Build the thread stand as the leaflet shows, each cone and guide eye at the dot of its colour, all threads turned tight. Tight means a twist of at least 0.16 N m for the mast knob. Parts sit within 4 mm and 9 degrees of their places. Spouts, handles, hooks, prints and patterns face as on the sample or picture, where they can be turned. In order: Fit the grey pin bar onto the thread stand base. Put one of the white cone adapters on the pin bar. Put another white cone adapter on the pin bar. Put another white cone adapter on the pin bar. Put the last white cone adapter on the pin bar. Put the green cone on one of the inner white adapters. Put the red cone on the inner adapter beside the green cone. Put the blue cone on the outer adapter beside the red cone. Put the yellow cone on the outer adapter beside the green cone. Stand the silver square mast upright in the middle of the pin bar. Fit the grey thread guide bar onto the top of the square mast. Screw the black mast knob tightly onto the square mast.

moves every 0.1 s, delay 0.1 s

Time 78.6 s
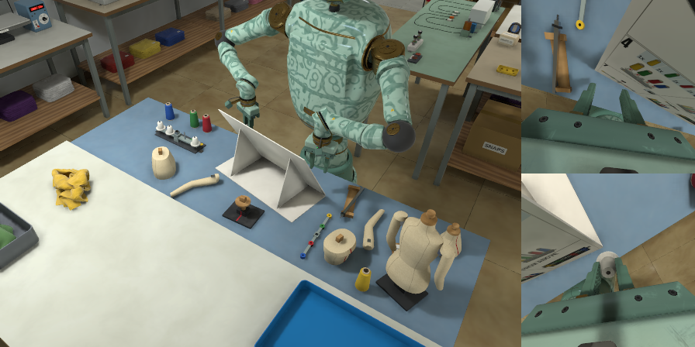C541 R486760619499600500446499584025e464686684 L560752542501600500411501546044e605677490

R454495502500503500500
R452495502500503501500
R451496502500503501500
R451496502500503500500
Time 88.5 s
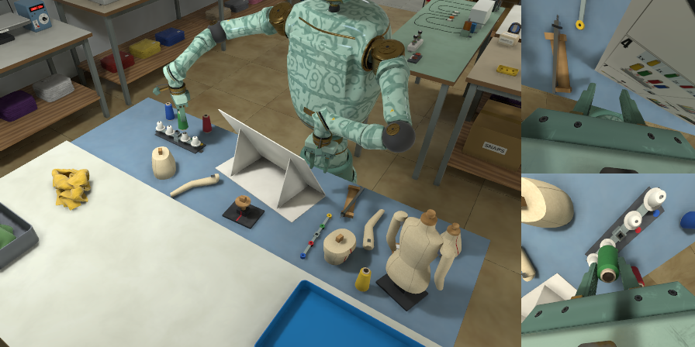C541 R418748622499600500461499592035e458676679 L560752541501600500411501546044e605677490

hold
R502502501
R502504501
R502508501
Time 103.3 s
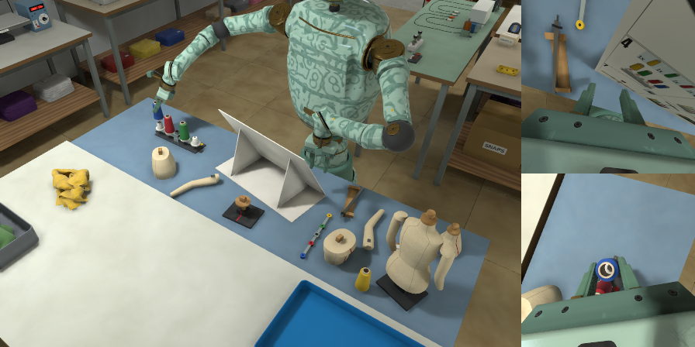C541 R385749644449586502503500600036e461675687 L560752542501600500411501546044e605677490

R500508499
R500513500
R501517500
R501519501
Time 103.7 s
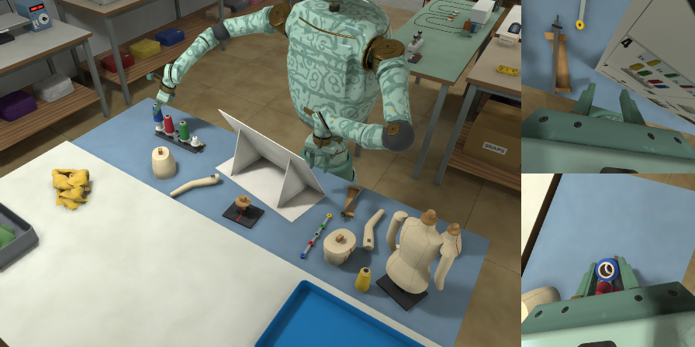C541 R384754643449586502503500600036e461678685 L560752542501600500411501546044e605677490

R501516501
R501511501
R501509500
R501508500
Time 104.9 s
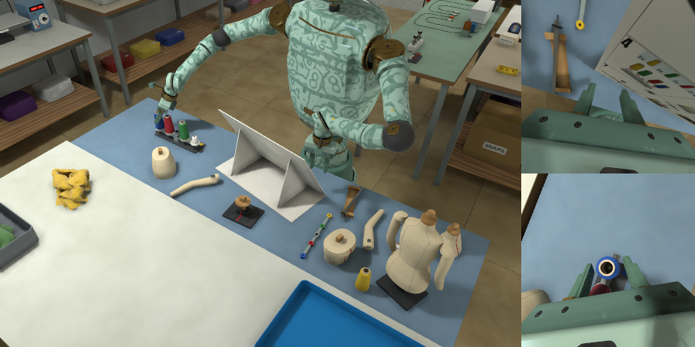C541 R384762644449586501503500600053e462682683 L560752542501600500411501546044e605677490

hold
hold
hold
R500489500 L501488500500503499500
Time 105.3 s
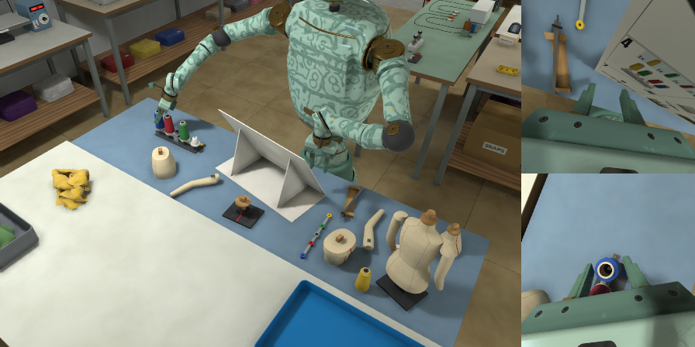C541 R384762644449586502503500600053e462682683 L560752542501600500411501546044e605677490

R500476500 L501476499501507498510
R501464501500500498500 L502466495501511496500
R505459499500500495500 L504460490502514495500
R519468493500500493500 L507460480502516494500
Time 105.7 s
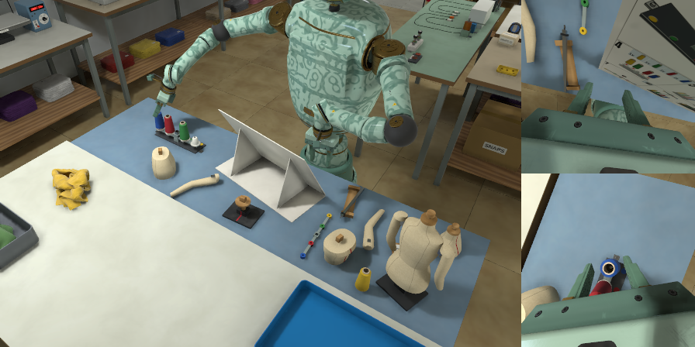C541 R385751643451587501503500600053e462677686 L560741540505600501418504557054e605670488

R535483486500500491500 L510467469502517493500
R545494482500500491500 L512477460502517493500
R549499481500500491500 L514486453502516493500
R551501481500500491500 L514493448502516494500
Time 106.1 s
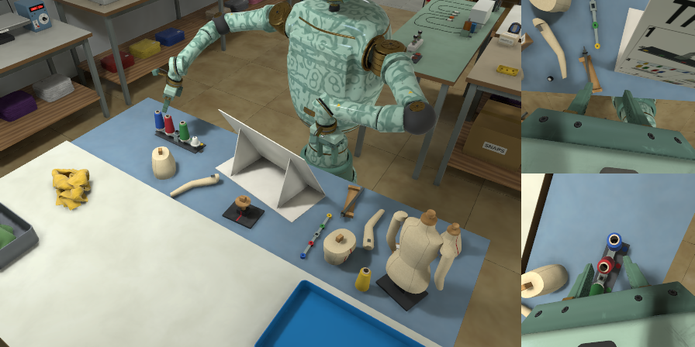C541 R400744637462592501503500600053e462671691 L564728525514599502435508576054e614658486

R551502481500500490500 L514497447501515494500
R551502481500500490500e498498498 L515499446501514494500
R551502480500500491500 L515500446501514494500
R551501480500500491500 L515500446501515495500
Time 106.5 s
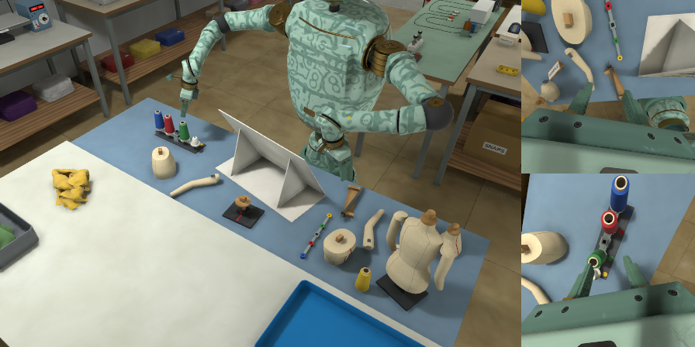C541 R425745627476597501503500600053e462670691 L571727499524597501457510590054e627656488

R551501480500500490500 L515500446501515495500
R551501480500500490500 L515500446501514494500
R550502481500500491500 L514500446500514494500
R543508484500500491500 L514499446500515495500
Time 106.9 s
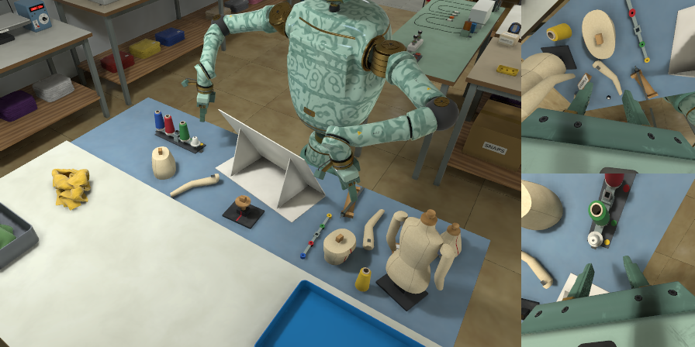C541 R447746619489599501503500600053e461674687 L577727476531595498478510597054e629656488

R534514487499500491500 L515500446501515495500
R520517492499500493500 L514503446501515494500
R509516497500500496500 L513506447501516494500
R503510500500500498500 L512513452501517494500
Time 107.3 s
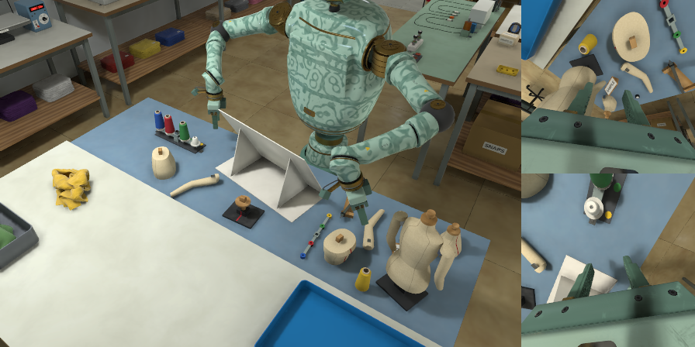C541 R456752615498600500503500600053e461678684 L582728455536593493499508600054e627658488

L512522457500518493500
L510531464500518493500
L508538472501518494500
L505543481501517494500
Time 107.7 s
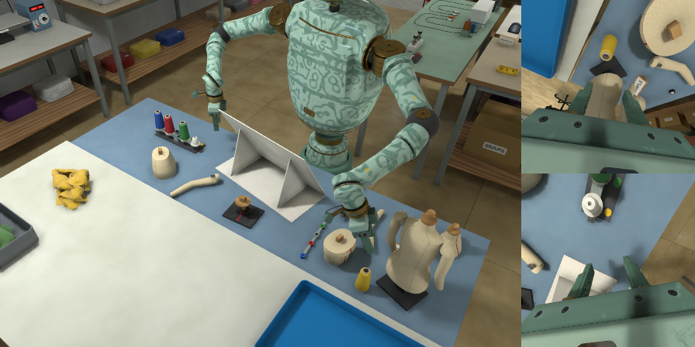C541 R456753615499600500503500600053e461679684 L586741437542589485528503596054e616667487

L503544489500515495500
L501536495500512496500
L501526498500508498500
L500514500500504499500
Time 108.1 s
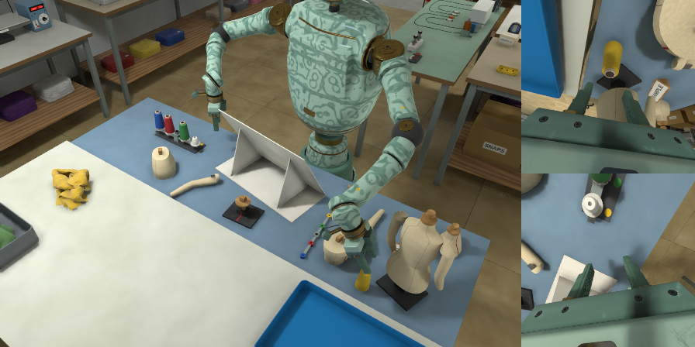C541 R456753615499600500503500600053e461679684 L587756434544587479544499590054e611674489

hold
hold
hold
L501509500
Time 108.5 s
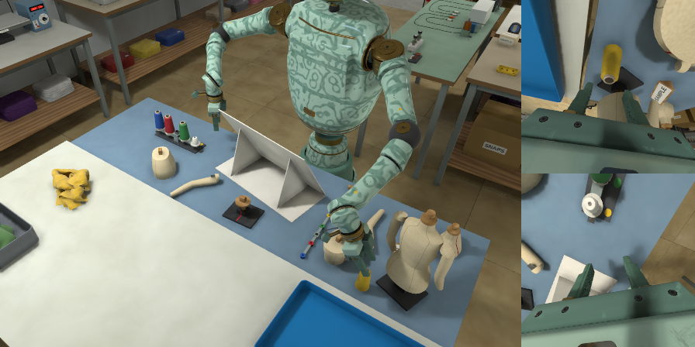C541 R456753615499600500503500600053e461679684 L587758434544587478546499589054e609676489

L500519500
L499524500
L499525499499501500500
L500520500
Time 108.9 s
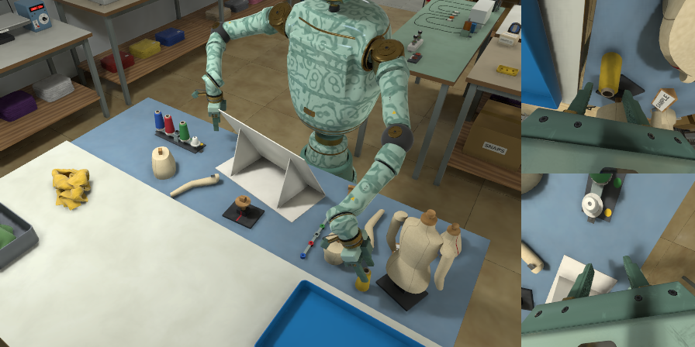C541 R456753615499600500503500600053e461679684 L587766433544587478546499589054e605680491

L500514501
L500507500
hold
hold
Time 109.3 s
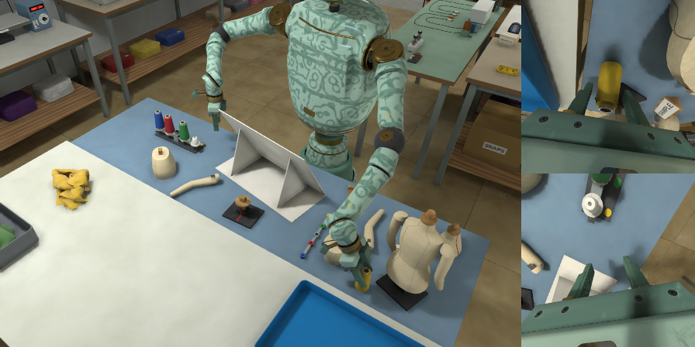C541 R456753615499600500503500600053e461679684 L587772433544587477546500589054e601685493

L500499500500500500460
L500499500500500500460
L500500501500500500463
hold
hold
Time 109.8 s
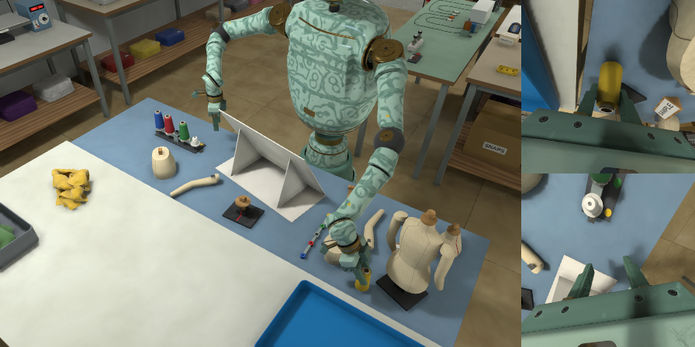C541 R456753615499600500503500600053e461679684 L587772433544587477546500589037e601685493

hold
L500489500e507489495
L501477500e515481491
L502463500
L501454501
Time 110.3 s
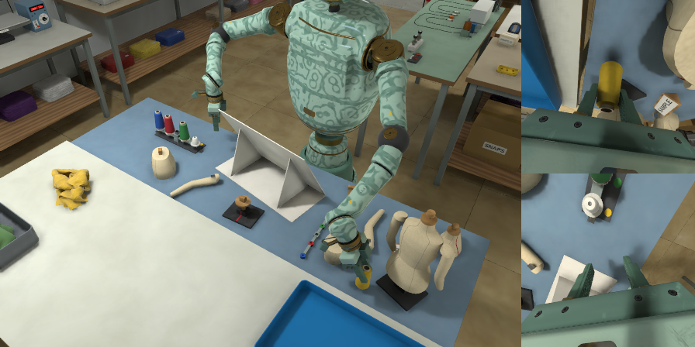C541 R456753615499600500503500600053e461679684 L587767433544587477546500589037e604681491

L500451500
L501454500
L501464500
L501475500
